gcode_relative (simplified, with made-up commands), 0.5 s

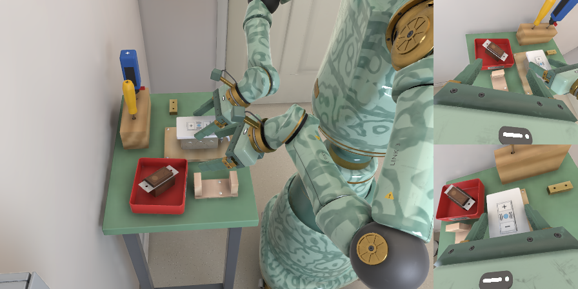R 444 50 83, 74 17 -66, 20 -98 -2, 78. L 385 208 165, 77 -18 -61, -21 -98 1, 96. Base. Camera 323 740 769, 7 -67 -74, -99 -12 2

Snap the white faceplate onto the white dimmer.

T1 G91 G1 X-3.6 Y-0.6 Z-16.4 A0.0 B0.0 C0.0 S70.6
